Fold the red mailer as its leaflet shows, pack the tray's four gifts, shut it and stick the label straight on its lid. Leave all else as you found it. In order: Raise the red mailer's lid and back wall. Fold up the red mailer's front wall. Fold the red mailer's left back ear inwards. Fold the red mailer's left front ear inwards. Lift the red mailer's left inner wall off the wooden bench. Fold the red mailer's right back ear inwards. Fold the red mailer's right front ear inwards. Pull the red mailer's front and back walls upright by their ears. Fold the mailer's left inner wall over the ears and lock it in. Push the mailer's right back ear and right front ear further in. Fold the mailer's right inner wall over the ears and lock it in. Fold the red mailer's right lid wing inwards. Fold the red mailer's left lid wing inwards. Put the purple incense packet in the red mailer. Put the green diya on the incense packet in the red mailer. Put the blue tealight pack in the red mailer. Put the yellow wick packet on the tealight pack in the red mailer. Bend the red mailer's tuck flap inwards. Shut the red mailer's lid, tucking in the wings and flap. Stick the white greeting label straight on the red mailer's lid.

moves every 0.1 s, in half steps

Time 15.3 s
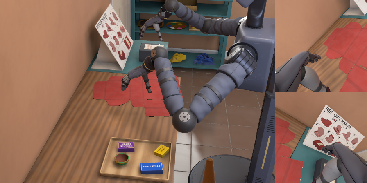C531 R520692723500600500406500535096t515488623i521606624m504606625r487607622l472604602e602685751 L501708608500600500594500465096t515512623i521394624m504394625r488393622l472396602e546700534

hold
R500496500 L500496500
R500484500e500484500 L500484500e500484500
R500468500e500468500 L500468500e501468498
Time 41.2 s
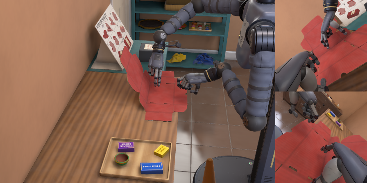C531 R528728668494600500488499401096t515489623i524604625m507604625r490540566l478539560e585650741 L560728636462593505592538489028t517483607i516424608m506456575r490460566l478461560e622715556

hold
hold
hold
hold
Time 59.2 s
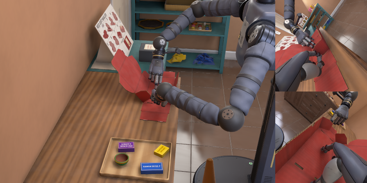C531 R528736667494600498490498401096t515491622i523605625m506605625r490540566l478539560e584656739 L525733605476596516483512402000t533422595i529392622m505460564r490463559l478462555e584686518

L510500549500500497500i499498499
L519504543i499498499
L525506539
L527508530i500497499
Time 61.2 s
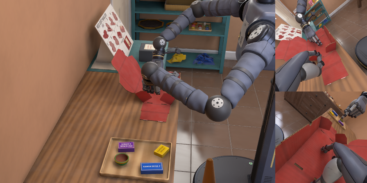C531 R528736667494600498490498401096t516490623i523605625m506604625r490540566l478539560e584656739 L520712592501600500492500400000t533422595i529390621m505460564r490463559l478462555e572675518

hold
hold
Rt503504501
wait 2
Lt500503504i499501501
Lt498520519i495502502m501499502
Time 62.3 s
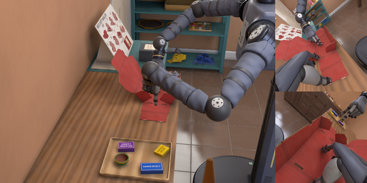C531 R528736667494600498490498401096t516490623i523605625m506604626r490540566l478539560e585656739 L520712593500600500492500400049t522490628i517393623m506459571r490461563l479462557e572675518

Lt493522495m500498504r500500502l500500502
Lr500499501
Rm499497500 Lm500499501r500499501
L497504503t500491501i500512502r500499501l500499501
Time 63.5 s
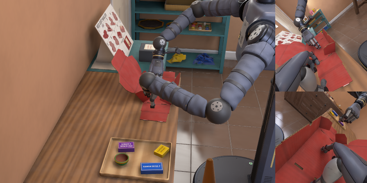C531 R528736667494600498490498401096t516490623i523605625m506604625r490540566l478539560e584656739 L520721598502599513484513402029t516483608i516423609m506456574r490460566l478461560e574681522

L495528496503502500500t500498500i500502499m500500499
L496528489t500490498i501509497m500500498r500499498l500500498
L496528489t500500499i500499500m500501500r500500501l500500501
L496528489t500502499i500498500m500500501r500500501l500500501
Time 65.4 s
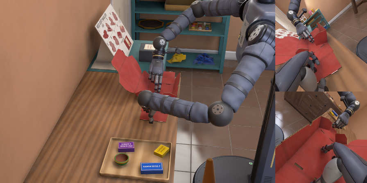C531 R528736667494600498490498401096t516490623i523605625m506604625r490540566l478539560e584656739 L519738593502599514483514402028t516483607i516424608m506456574r490460566l479461560e577685523

L499522504
L499514502
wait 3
Rm500497501
hold
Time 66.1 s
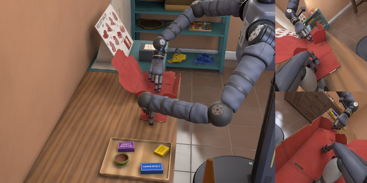C531 R528736667494600498490498401096t516490623i523605625m506604625r490540566l478539560e584656739 L519740594502599514483514402027t516482607i516424608m506456574r490460566l479461560e577686524

hold
hold
Lt499501500
hold
Lt500501500
hold
hold
hold
Lt501501500
hold
Rm499497501
hold
hold
hold
hold
hold
Lt501502500
hold
hold
hold
hold
hold
hold
Rm499496501 Lt502501500
hold
hold
hold
hold
Lt500501500
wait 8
Lt500500499
hold
hold
Rm499497501 Lt499501500
L499502502
hold
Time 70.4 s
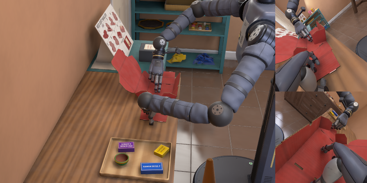C531 R528736667494600498490498401096t516490623i523605625m506604625r490540566l478539560e584656739 L519740594502599514483514402028t516483606i516424608m506456574r490460566l479461560e577686524

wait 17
Lt501500500
Rm500497502
hold
hold
hold
Rm499497501
hold
hold
Lt500500499
hold
hold
Rm499497500 L499502504t500501500
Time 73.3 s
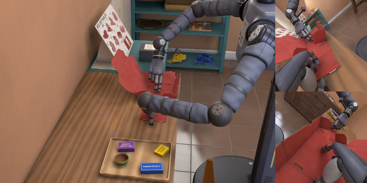C531 R528736667494600498490497401096t516491623i523605625m506604626r490540566l478539560e585656739 L519740594502599514483514402027t516482606i516424608m506456574r490460566l479461560e577686524

L499502507
L500502510
L500502510
L498502509t499501500
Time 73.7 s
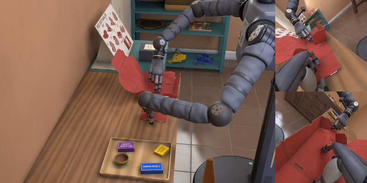C531 R528736667494600499490498401096t516490623i523605625m506605625r490540566l478539560e584656739 L520740595502599514483514402028t516483606i516424608m506456574r490460566l479461560e576686525

L498502506
L497500503
Rm499497502 L499496502
L499494502
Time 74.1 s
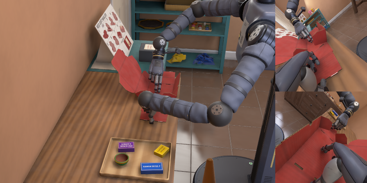C531 R528736667494600499490498401096t516490623i523605625m506604625r490540566l478539560e584656739 L520740596502599514483514402029t516484607i516424608m506456574r490460566l479461560e576686525

L499494502501500498500
L497490500507500498500t500499500
L497486500513500497500t500499499
L497480500518500497500t500498499
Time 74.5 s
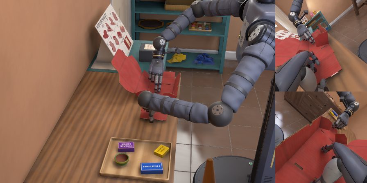C531 R528736667494600498490498401096t516490623i523605625m506604625r490540566l478539560e584656739 L520737596503598519483519403029t516484607i516424608m506456574r490460566l479461560e577686524

L497474503521500496500
L499468504521500496500
L500462510515500497500
L502458517t499499499
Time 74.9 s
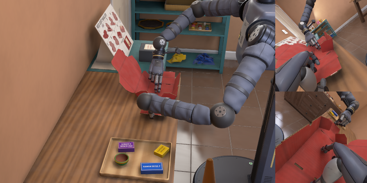C531 R528736667494600498490498401096t516490623i523605625m506604625r490540566l478539560e585656739 L520730597506594532484533407028t516483606i516424608m506456574r490460566l479461560e578687523

L502464517503502500500
L500482510
L499496504
Lt501501501
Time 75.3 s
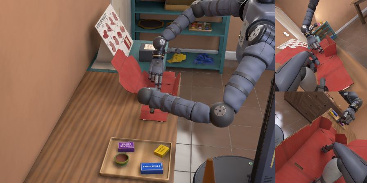C531 R528736667494600498490498401096t516491623i523605625m506605625r490540566l478539560e584656739 L520725599506594534483534407027t515482606i516424608m506456574r490460566l479461560e578686523

L497502500
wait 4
Rm499497500
hold
hold
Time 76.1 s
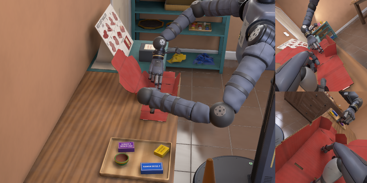C531 R528736667494600499490498401096t516490623i523605625m506604625r490540566l478539560e584656739 L520725599506594534483534407028t516483607i516424608m506456574r490460566l479461560e578686523

hold
hold
hold
Rm500497502
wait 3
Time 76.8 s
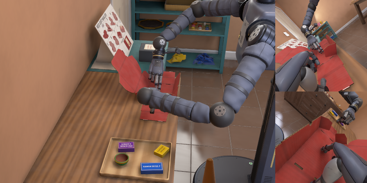C531 R528736667494600498490498401096t516490623i523605625m506604625r490540566l478539560e584656739 L520725599506594534483534407028t516483607i516424608m506456574r490460566l479461560e578686523

hold
hold
hold
Rm499497501
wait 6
L496516489489500501500
L493534477478500502500
L491540472473500504500
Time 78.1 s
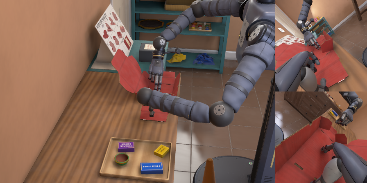C531 R528736667494600498490498401096t516490623i523605625m506604625r490540566l478539560e584656739 L519730595505597523483524404028t516483607i516424608m506456574r490460566l479461560e577685523

L493540477473500504500
L498542490483500502500
L499542504
L499534507
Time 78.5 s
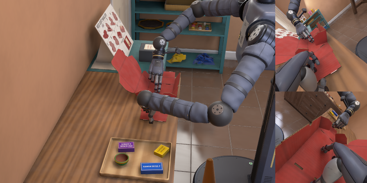C531 R528736667494600498490498401096t516490623i523605625m506604625r490540566l478539560e584656739 L519739593503599513483514403028t516483607i516424608m506456574r490460566l479461560e576685524

Rm499497501 L499522504
L498512506
L500504510t499500500
L501504511t499500500
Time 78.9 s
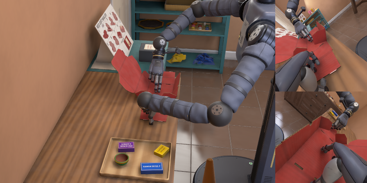C531 R528736667494600498490498401096t516490623i523605625m506604625r490540566l478539560e584656739 L519740594503599513483514402028t516482607i516424608m506456574r490460566l479461560e576686525

L501504511
L500504510
L499504507
hold
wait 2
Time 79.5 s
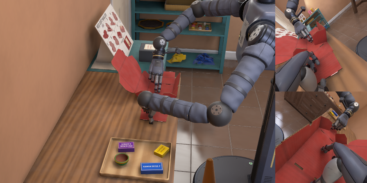C531 R528736667494600498490498401096t516490623i523605625m506604625r490540566l478539560e584656739 L519740596502599513483513402028t516483607i516424608m506456574r490460566l479461560e576687526

Lt500499499
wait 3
L501502506
L501498506
L501496506
L499494504
L499490504506500499500
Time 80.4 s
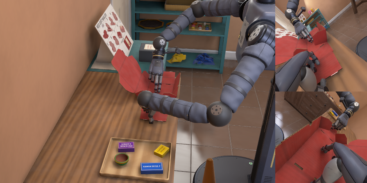C531 R528736667494600498490498401096t516490623i523605625m506604625r490540566l478539560e584656739 L519740596503599513483514402028t516483607i516424608m506456574r490460566l479461560e576687526

L499484504513500497500
L500478503518500497500
L499474504521500496500t500498499e506498492
L499468507521500496500
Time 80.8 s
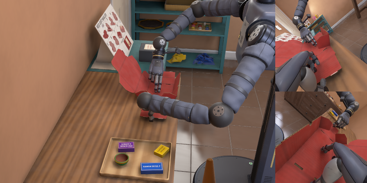C531 R528736667494600498490498401096t516490623i523605625m506604625r490540566l478539560e584656739 L519735596505597525483525405028t516483606i516424608m506456574r490460566l479461560e577687524

L500462510518500497500
Rm499498502 L502458514513500497500
L502460517504500498500
L500474513
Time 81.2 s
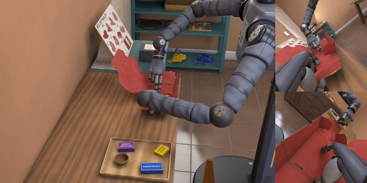C531 R528736667494600498490497401096t516490623i523605625m506604626r490540566l478539560e585656739 L520726599506594533484534407027t516482606i516424608m506456574r490460566l479461560e578686523

hold
Lt501500500
hold
Rm499498500 Lt500501500
hold
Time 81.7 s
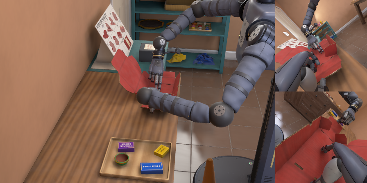C531 R528736667494600498490497401096t516491623i523605625m506604626r490540566l478539560e585656739 L520725599506594533484534407028t516482606i516424608m506456574r490460566l479461560e577686523

hold
hold
hold
L502478517494500501500
L506456533489498501500
